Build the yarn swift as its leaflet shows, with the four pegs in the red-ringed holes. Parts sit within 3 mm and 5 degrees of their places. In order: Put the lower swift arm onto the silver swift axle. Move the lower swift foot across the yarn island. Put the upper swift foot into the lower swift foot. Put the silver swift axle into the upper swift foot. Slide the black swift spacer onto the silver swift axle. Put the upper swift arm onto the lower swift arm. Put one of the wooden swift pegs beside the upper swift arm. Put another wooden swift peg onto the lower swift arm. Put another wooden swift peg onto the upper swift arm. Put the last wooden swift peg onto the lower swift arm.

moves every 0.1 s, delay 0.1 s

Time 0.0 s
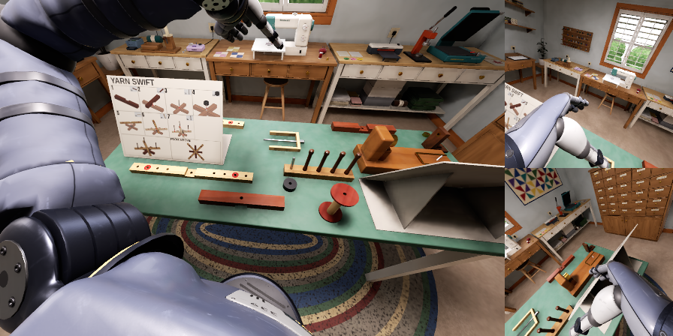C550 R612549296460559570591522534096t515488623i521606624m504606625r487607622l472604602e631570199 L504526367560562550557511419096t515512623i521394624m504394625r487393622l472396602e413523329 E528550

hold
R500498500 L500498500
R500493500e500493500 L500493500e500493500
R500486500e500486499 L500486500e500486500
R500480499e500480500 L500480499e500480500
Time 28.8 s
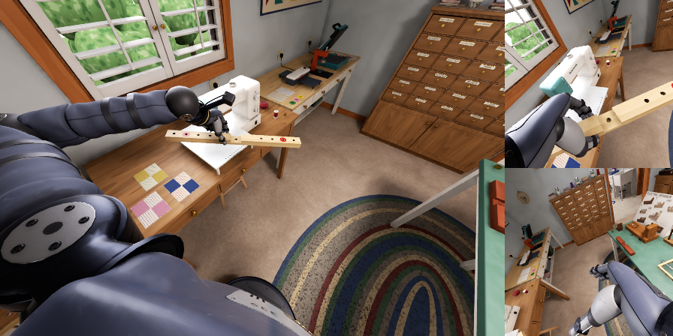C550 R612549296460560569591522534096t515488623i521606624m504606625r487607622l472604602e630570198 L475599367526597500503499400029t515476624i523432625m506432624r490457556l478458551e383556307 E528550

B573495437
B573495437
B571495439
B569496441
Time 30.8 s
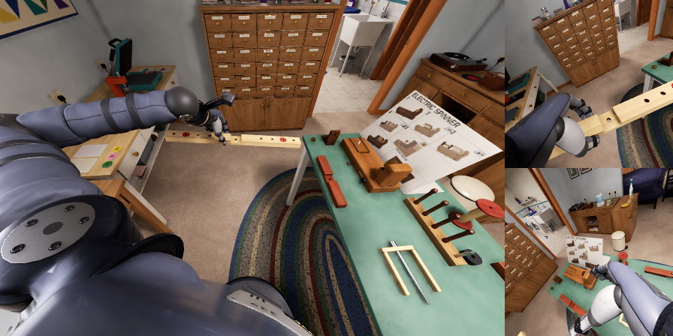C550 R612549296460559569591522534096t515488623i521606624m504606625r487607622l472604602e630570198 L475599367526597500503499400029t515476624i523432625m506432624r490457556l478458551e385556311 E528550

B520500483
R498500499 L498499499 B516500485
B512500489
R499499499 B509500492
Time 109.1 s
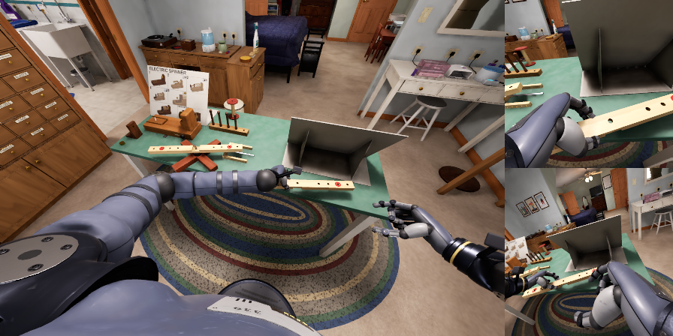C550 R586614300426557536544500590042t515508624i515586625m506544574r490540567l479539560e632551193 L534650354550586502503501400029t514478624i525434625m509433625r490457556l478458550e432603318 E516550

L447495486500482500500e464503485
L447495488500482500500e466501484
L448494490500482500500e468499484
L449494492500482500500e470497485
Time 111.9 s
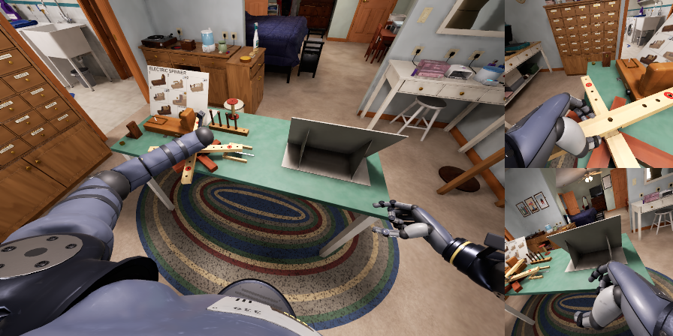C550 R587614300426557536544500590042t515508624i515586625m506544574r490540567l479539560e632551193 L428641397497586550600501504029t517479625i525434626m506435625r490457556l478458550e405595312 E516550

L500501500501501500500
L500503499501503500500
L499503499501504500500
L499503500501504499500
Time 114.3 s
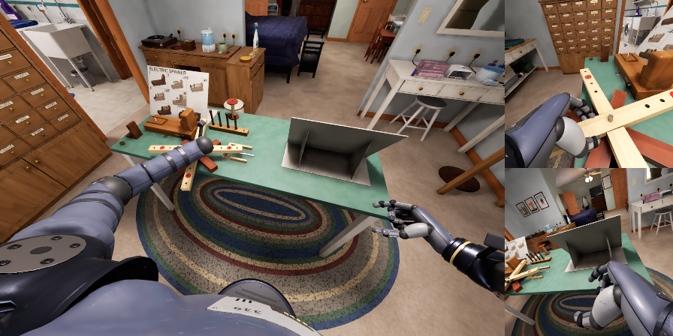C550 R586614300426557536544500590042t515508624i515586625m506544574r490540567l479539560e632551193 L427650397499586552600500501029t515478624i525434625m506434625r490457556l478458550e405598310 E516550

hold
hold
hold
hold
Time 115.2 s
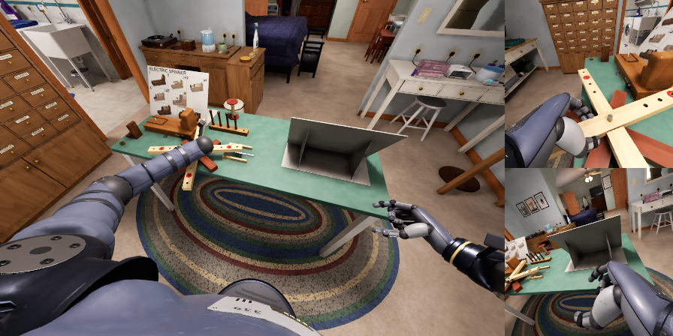C550 R586614300426557536544500590042t515508624i515586625m506544574r490540567l479539560e632551193 L427650398499585552600500502029t515478624i522434625m506434625r490457556l478458550e405598310 E516550

hold
L499502501
Lt504455480
hold
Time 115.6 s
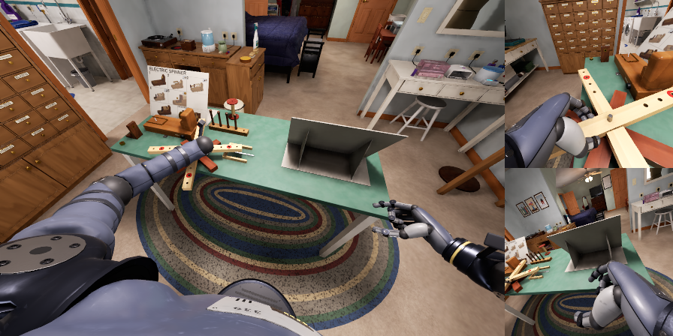C550 R586614300426557536544500590042t515508624i515586625m506544574r490540567l479539560e632551193 L427650398499585552600500502029t515478624i522434625m506434625r490457556l478458550e406598310 E516550

hold
L499502501499499500500t501475493i499513496m500511496
Lt501500500i500500501m500501500
Lt500501500i500498500m500499500
Lt500502500i500497500m500497500
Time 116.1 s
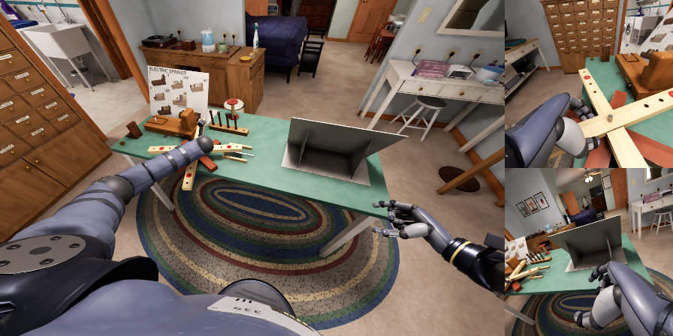C550 R586614300426557536544500590042t515508624i515586625m506544574r490540567l479539560e632551193 L427650398499586552600500502031t515480624i523434626m506434625r490457556l478458550e406598310 E516550

Lt500502500i500496500m500496500
Lt500505499i500493500m500492500r500501502l500501501
Lt500506500i500491500m500491500r500504504l501502505
Lt500503500r500501505l500502504
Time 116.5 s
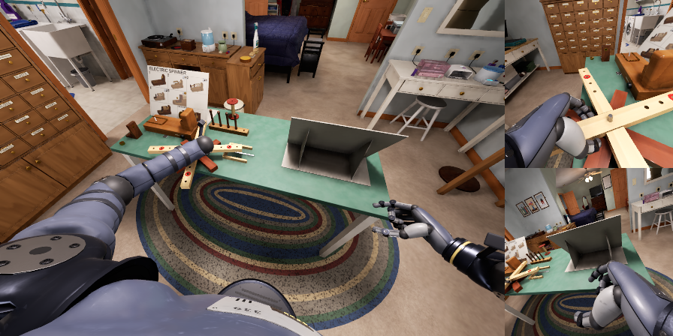C550 R587614300426557536544500590042t515508624i515586625m506544574r490540567l479539560e632551193 L427651398499586551600500502040t515484624i523429626m506429625r490457556l478458551e406598310 E516550

Lt500499500i501496500r500501503l501502506
Lt500498500r500499504
L500493500l501500504e497495502
L500482499r500499503l500500502e494491503
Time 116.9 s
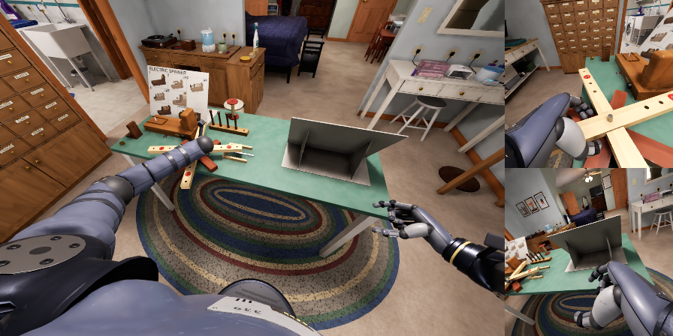C550 R587614300426557536544500590042t515508624i515586625m506544574r490540567l479539560e632551193 L427651398499586551600500502049t515486624i523422626m506422625r490459562l479461557e406598310 E516550

L503471499501501500500r500500502e491489501
L508464498504503500500
L517467496507505499500r500501501
L528478493511508498500r500501501
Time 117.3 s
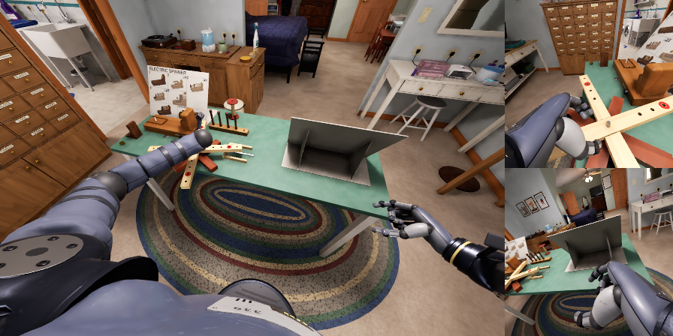C550 R587614300426557536544500590042t515508624i515586625m506544574r490540567l479539560e632551193 L428639397500584554600500501048t515485624i524422626m506422625r490459565l479461559e403594311 E516550

L534487492514510498500
L536490492515511498500e498505495
L536489492515510498500e500504497
L535490492514510498500e502505497
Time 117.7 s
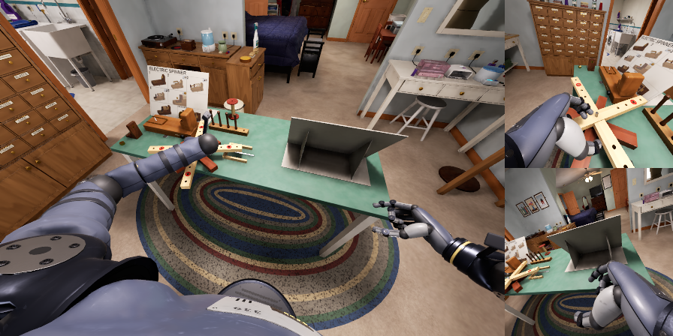C550 R587614300426557536544500590042t515508624i515586625m506544574r490540567l479539560e632551193 L442631395510573568599499487048t515485624i524422626m506422625r490460566l479461559e401595308 E516550

L531492493512509498500e503507497
L524493494510507499500e503508497
L515496496506505499500e503508496
L507498499
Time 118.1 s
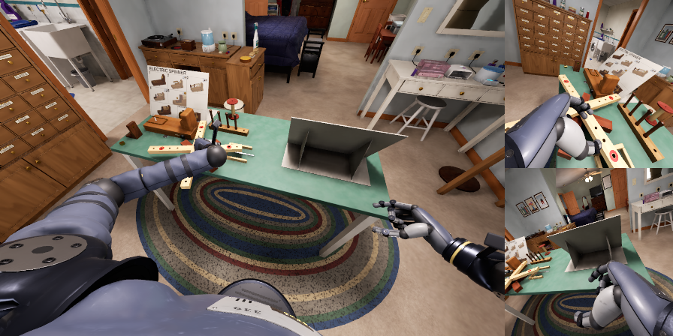C550 R587614300426557536544500590042t515508624i515586625m506544574r490540567l479539560e632551193 L455627392521559578597500474048t515485624i524422626m506422625r490460566l479461559e402598307 E516550

hold
L499500500501500500500
L499500500
hold
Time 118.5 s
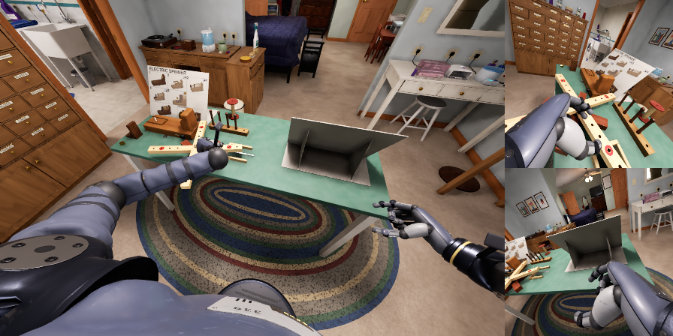C550 R587614300426557536544500590042t515508624i515586625m506544574r490540567l479539560e632551193 L457626392523557579596500472048t515485624i524422626m506422625r490460566l479461559e403599307 E516550

B501500502
B503500508
B505500518
B508500529
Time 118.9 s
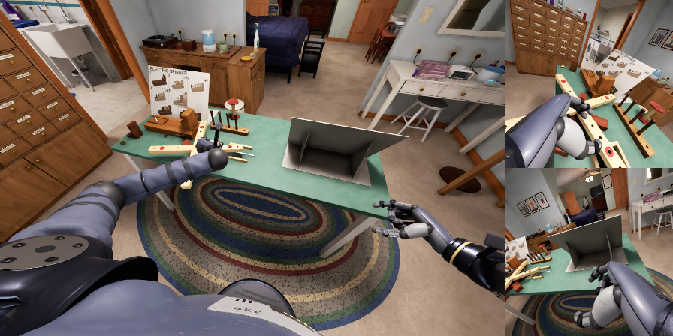C550 R587614300426557536544500590042t515508624i515586625m506544574r490540567l479539560e632551193 L457626392523557579596500472048t515485624i524422626m506422625r490460566l479461559e403599307 E516550

R499500502 L498501501 B511500538
B514501546
B516501553
R499500501 B518501559
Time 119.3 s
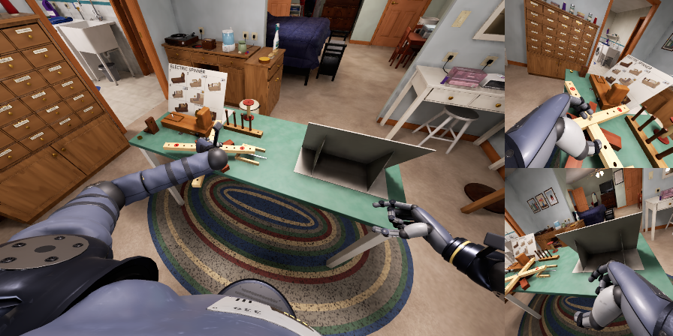C550 R586614300426557536544500590042t515508624i515586625m506544574r490540567l479539560e632551193 L457626392523557579596500472048t515485624i524422626m506422625r490460566l479461559e402599307 E516550

L499500500 B520501565
B521501572
L499501500 B522502576
B524502579
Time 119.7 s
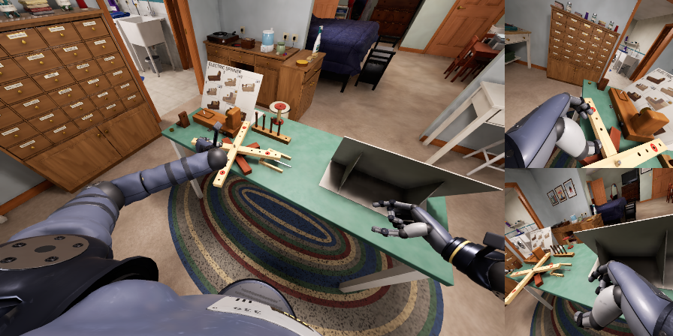C550 R586614300426557536544500590042t515508624i515586625m506544574r490540567l479539560e632551193 L457626392523557579596500472048t515485624i524422626m506422625r490460566l479461559e402599306 E516550

B525502580
B525502581
B524502581
B524502579
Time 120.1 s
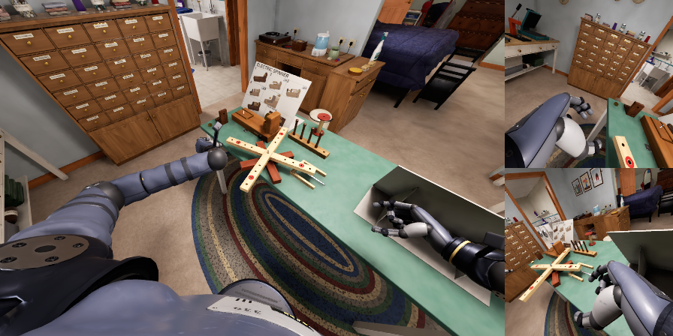C550 R586614300426557536544500590042t515508624i515586625m506544574r490540567l479539560e632551193 L457626392523557579596500472048t515485624i524422626m506422625r490460566l479461559e402599306 E516550

B523502577
B522502574
B521502569
B519502563
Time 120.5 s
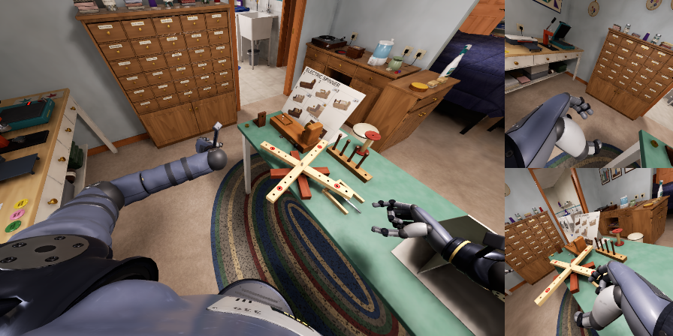C550 R586614300426557536544500590042t515508624i515586625m506544574r490540567l479539560e632551193 L457626392523557579596500472048t515485624i524422626m506422625r490460566l479461559e402599306 E516550

B517501556
B515501549
B513501541
L501499500 B510501534
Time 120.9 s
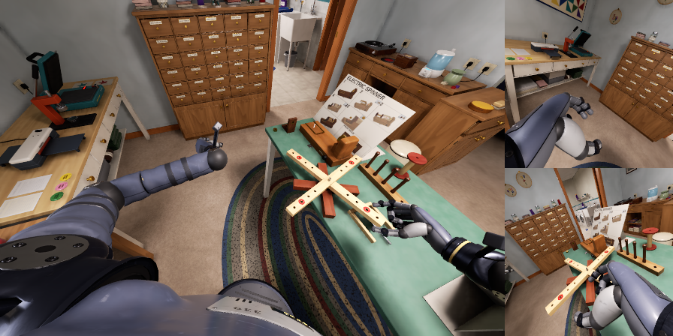C550 R586614300426557536544500590042t515508624i515586625m506544574r490540567l479539560e632551193 L457627392523557579596500472048t515485624i524422626m506422625r490460566l479461559e402599306 E516550

B507501524
R501500498 L501499499 B504501515
L501499499
hold
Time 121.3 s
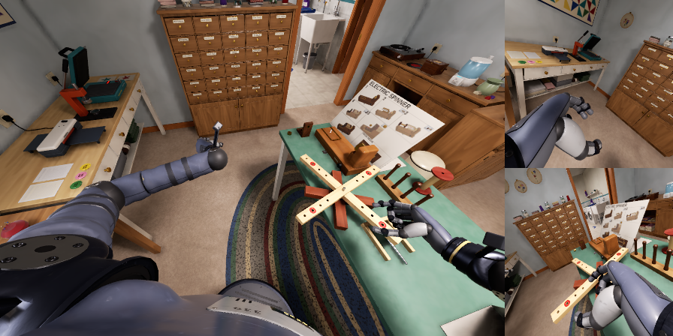C550 R586614300426557536544500590042t515508624i515586625m506544574r490540567l479539560e632551193 L457627392523557579596500472048t515485624i524422626m506422625r490460566l479461559e403599306 E516550

R501499499
L500500500
hold
hold
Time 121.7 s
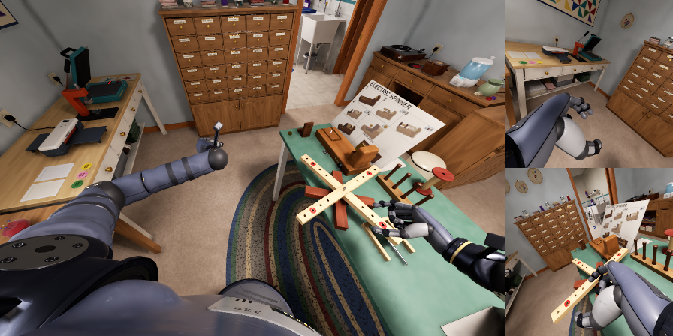C550 R587614300426557536544500590042t515508624i515586625m506544574r490540567l479539560e632551193 L457626392523557579596500472048t515485624i524422626m506422625r490460566l479461559e403599307 E516550

hold
B500500500
E490499
E467497
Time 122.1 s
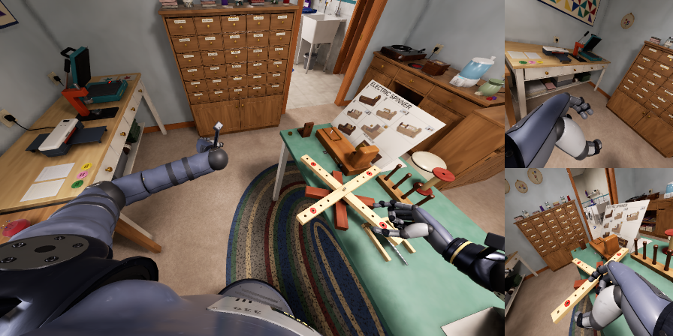C550 R587614300426557536544500590042t515508624i515586625m506544574r490540567l479539560e632551193 L457626392523557579596500472048t515485624i524422626m506422625r490460566l479461559e403599307 E516550

E434494
E402490
E378488
E367487
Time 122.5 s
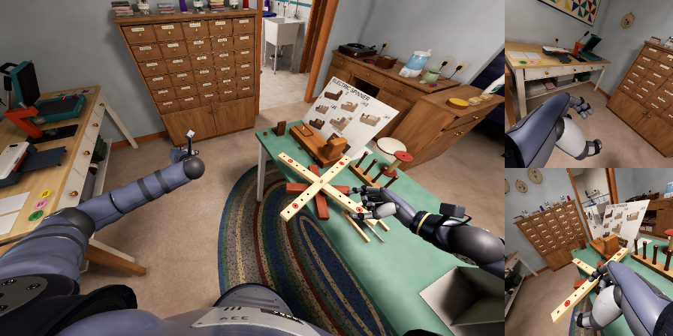C548 R569614317420557519523500597042t515508624i515586625m506544574r490540567l479539560e637551223 L423627379505557582600500494048t515485624i524422626m506422625r490460566l479461559e389600283 E503549

E372488
E393490
E426493
hold
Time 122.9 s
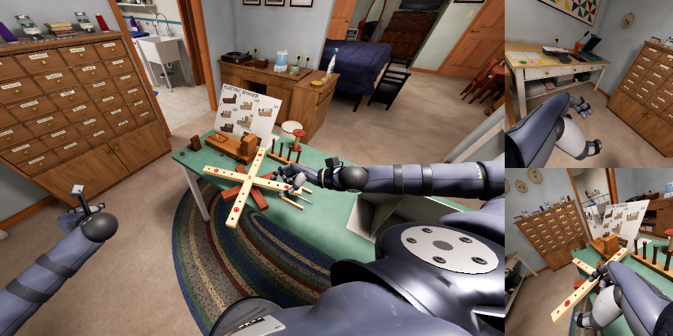C545 R515615341422557475470500595042t515508624i515586625m506544574r490540567l479539560e621552296 L358628318462557573588500547048t515485624i524422626m506422625r490460566l479461559e378601218 E472546

hold
hold
hold
hold
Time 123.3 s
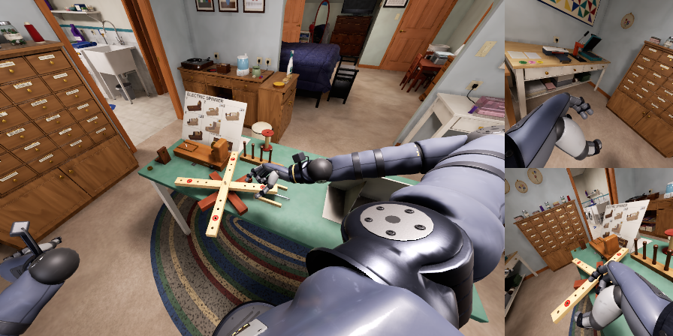C545 R499616342426557464457500590042t515508624i515586625m506544574r490540567l479539560e611552312 L347628297452557567581500558048t515485624i524422626m506422625r490460566l479461559e381601201 E464545

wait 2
Ri500501500
Rt500495501i500506501
Rt500488501i500513500
Rt500484499i500516498
Rt500486498i501512498
hold
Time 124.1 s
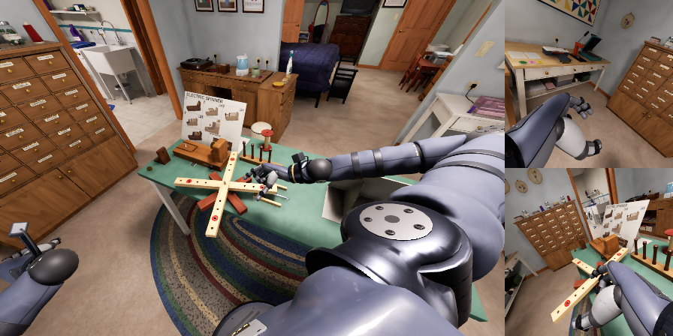C545 R499616342426557464457500590060t515496625i515599625m506544574r490540567l479539560e611552312 L347628297452557567581500558048t515485624i524422626m506422625r490460566l479461559e381601201 E464545

Ri500502499
hold
hold
R507500509500503498500t500508502i500494501
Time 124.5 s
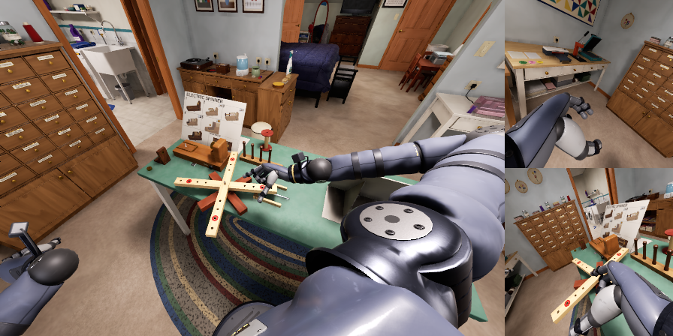C545 R499616342426557464457500590070t515488623i515603625m506544574r490540567l479539560e611552312 L347628297452557567581500558048t515485624i524422626m506422625r490460566l479461559e381601201 E464545

R516499520501506496500t500511501i500489500
R525499531502509495500t500514501
R530499538502512494500t500510497i500495497
R532500542501514493500t500510492i500492487
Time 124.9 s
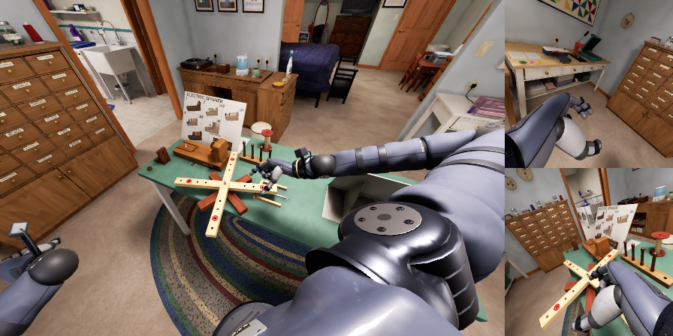C545 R505616350426561471464501593053t515499625i515590626m506544574r490540567l479539560e612548310 L347628297452557567581500558048t515485624i524422626m506422625r490460566l479461559e381601201 E464545

R531502543501514492500t500512484i500488482
R528505545501514491500t500510485i501490485
R525508546501515491500t501511490i502490494
R521512546501515491500t501511496i501490499
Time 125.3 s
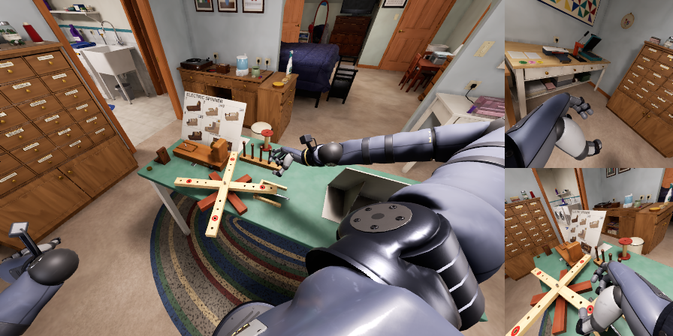C545 R519617369430570487484502599031t516514610i516577608m506544574r490540567l479539560e612544310 L347628297452557567581500558048t515485624i524422626m506422625r490460566l479461559e381601201 E464545

R517516546501516490500t501508499i500495500
R512519545500516490500t500502500i500496500
R508522544500516491500
R503526543499517491500t500499500
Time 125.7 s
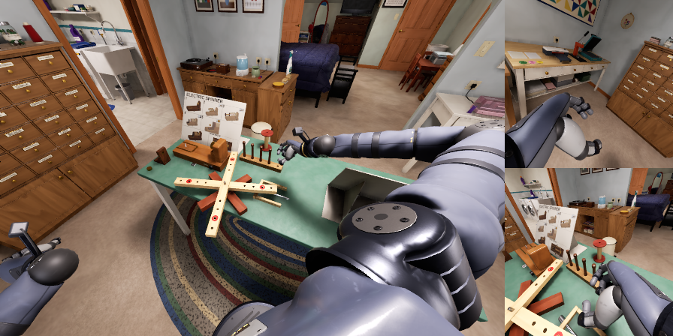C545 R527624389439579502507503600017t517524607i517569608m506544574r490540567l479539560e609552315 L347628297452557567581500558048t515485624i524422626m506422625r490460566l479461559e381601201 E464545

R499529542499517490500
R495532541499516490500t500502499i500497499m500500499r500500499l500500499
R493532538499515491500t500503500i500500499m500500501l500501500
R493526529499512493500t500502499i500499499m500499500
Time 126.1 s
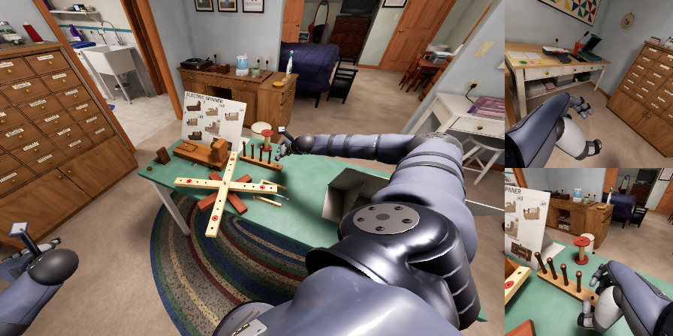C545 R528637408452587514531502595016t517524606i517567608m506544574r490540566l479539560e599566326 L347628297452557567581500558048t515485624i524422626m506422625r490460566l479461559e381601201 E464545

R494518520500508495500t501501500i500501500m500500501
R496510511500505497500i500501501
R498504505500503498500l500499500
hold
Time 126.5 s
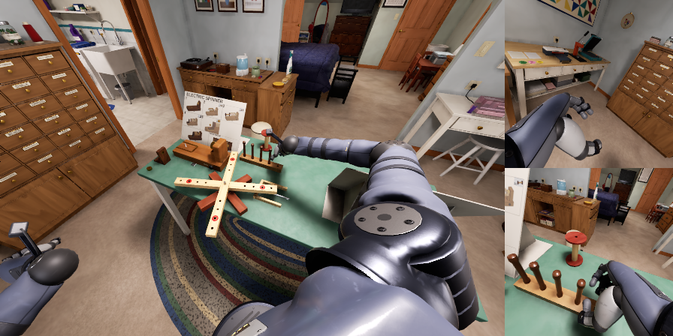C545 R526646417461590518543501590014t517526606i517567607m506543574r490540566l479540560e589576333 L347628297452557567581500559048t515485624i524422626m506422625r490460566l479461559e381601201 E464545

hold
hold
R495509502
R492518504501500499500
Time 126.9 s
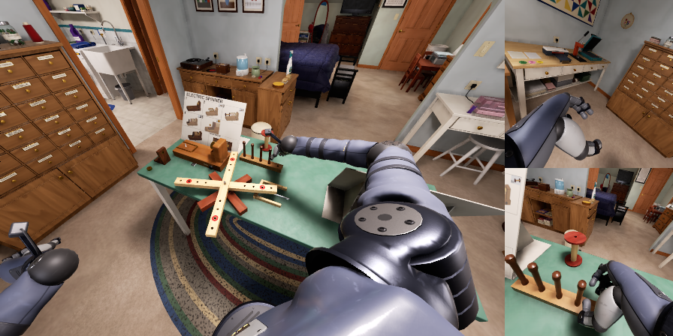C545 R526646418462591518544500590015t518526606i517568608m506544574r490540566l479539560e588576333 L347628297452557567581500558048t515485624i524422626m506422625r490460566l479461559e381601201 E464545

R490522505
R491519505
R495512503
hold
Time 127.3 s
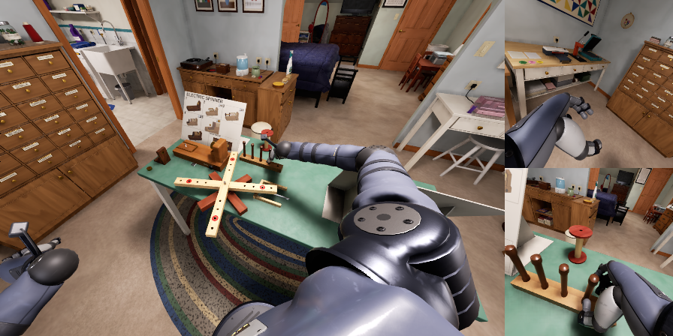C545 R523654420463591519544499590015t518526606i517568608m506544574r490540566l479539560e583581335 L347628297452557567581500558048t515485624i524422626m506422625r490460566l479461559e381601201 E464545

hold
hold
Rt500504500i500496500
Rt500505500i500495500
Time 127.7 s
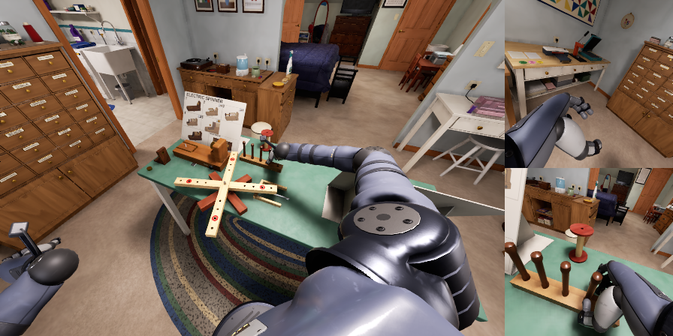C545 R522655420463591519544499590015t518526606i517568608m506544574r490540566l479539560e582582335 L347628297452557567581500558048t515485624i524422626m506422625r490460566l479461559e381601201 E464545

Ri501495500
Ri501495500
Rt500502500i501495500
Rt500502500i500495500
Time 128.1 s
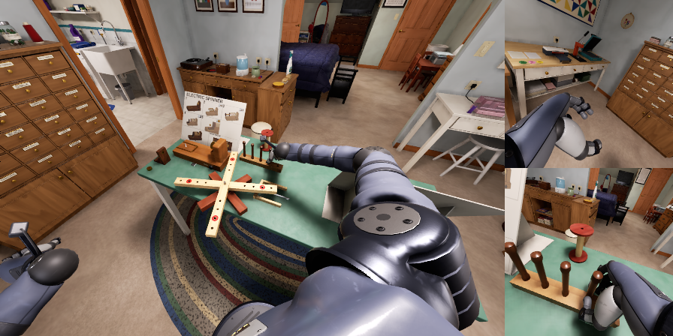C545 R522655420463591519544499590007t518531606i518562608m506544574r490540566l479539560e582582335 L347628297452557567581500558048t515485624i524422626m506422625r490460566l479461559e381601201 E464545

Rt500503500i500495500
Rt500503500i500495500
Rt500500499i500499499
Rt501502498i501497497m500500497r500501498l500501498
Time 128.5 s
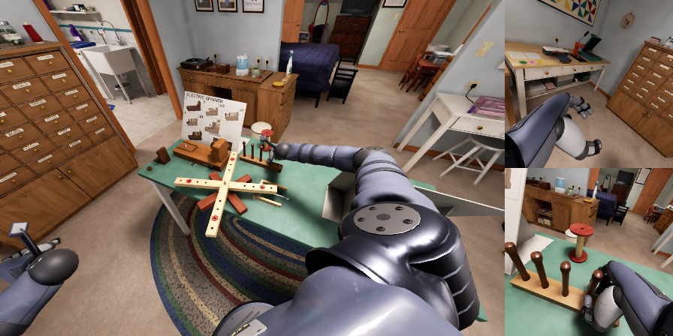C545 R522655420463591519544499590002t518533607i518557609m506544574r490540566l479539560e582582335 L347628297452557567581500558048t515485624i524422626m506422625r490460566l479461559e381601201 E464545

Rr500500497l501500497
Rt500504498i501496498m500500497r500500497l501500497
Rt499503499m500500497r500500497l501500497
Rm500500497r500500497
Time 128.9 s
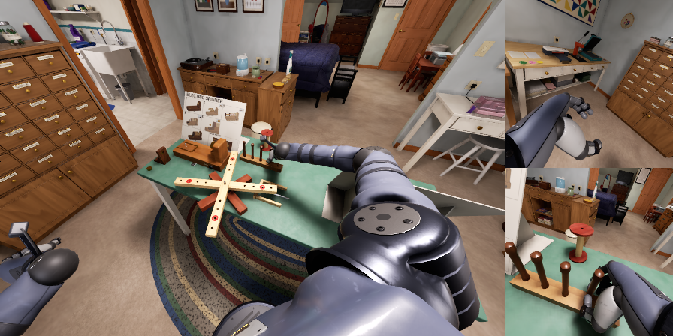C545 R522655420463591519544499590002t518534606i519557608m506544571r490540563l479539557e582582335 L347628297452557567581500558048t515485624i524422626m506422625r490460566l479461559e381601201 E464545

Rm500500497r500500497l500500498
R500499500m500500497l500501498
R500491500
R500482500m500500497r499501499l500501498
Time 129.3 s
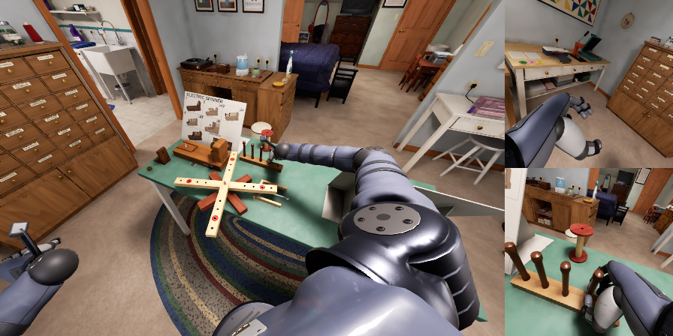C545 R522655420463591519544499590002t518534606i519557608m506544568r491540560l479540554e582582335 L347628297452557567581500558048t515485624i524422626m506422625r490460566l479461559e381601201 E464545

R500476499
R498474496
R493471486m500501499r500501499l500501499
R484471477499500500500
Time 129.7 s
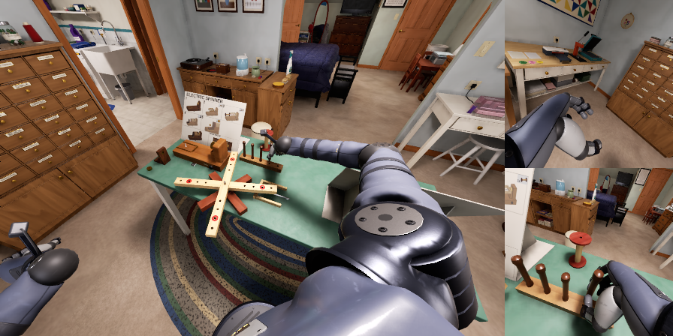C545 R522646420463591519544499590002t517534606i519557608m506544565r490541559l479541552e585578335 L347628297452557567581500558048t515485624i524422626m506422625r490460566l479461559e381601201 E464545

R469476483
R455485495
R447491503
R447493505
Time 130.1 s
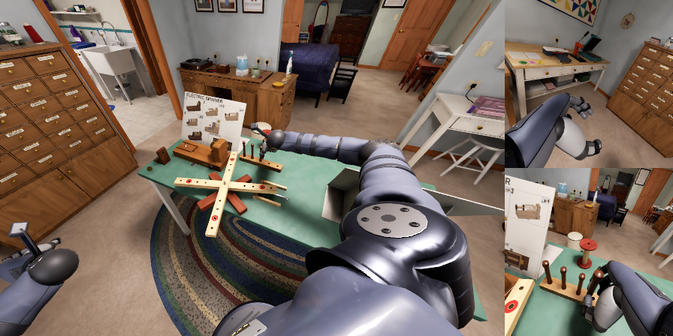C545 R510636414463591519545500590002t517534606i519557608m506545564r490541558l478541552e582577337 L347628297452557567581500559048t515485624i524422626m506422625r490460566l479461559e381601202 E464545

R448492505500501500500
R449492504
R449493504
R453496504
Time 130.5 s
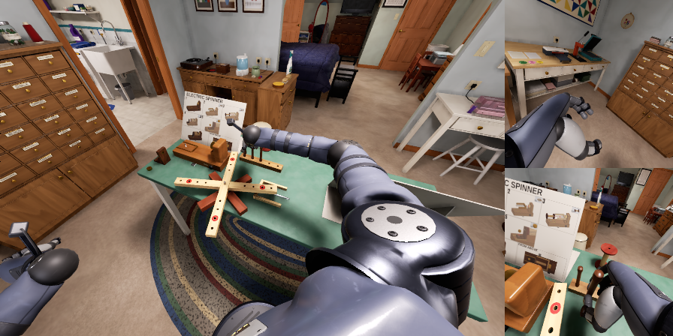C545 R487633416463591519545500589002t517534606i519557608m506545564r490541558l478541552e563582343 L347628297452557567581500559048t515485624i524422626m506422625r490460566l479461559e381601201 E464545

R468505503
R484513502
R495511501
R499505500
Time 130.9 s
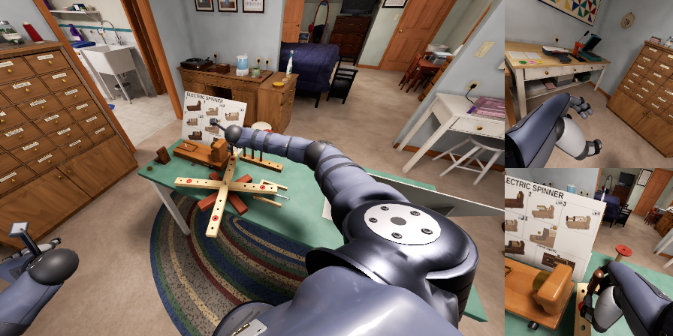C545 R473634417463591519545500589002t517534606i519557608m506545564r490541558l478541552e550585345 L347628297452557567581500559048t515485624i524422626m506422625r490460566l479461559e381601201 E464545

hold
R499501499
hold
hold
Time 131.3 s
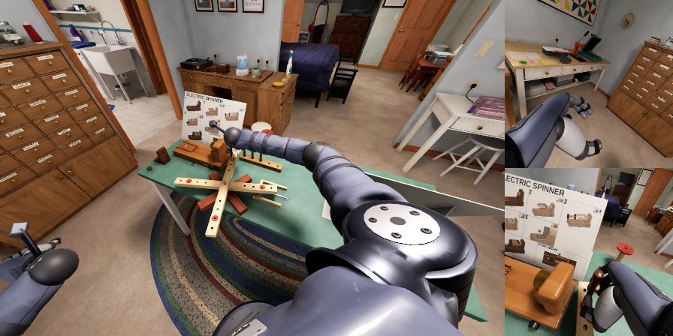C545 R472636417463591519545500589002t517534606i519557608m506545564r490541558l478541552e549585345 L347628297452557567581500558048t515485624i524422626m506422625r490460566l479461559e381601201 E464545

hold
R501504500501499499500
R501507499502499498500
R500509499503499498500
R500509499503499498500
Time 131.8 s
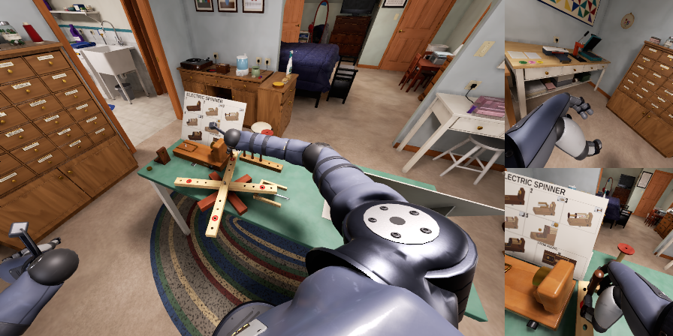C545 R473637417464591520544498590002t517534606i519557608m506545564r490541558l478541552e549586345 L347628297452557567581500558048t515485624i524422626m506422625r490460566l479461559e381601201 E464545

R501506500
R501503500t501503499r500501499
R500505500
R500508500
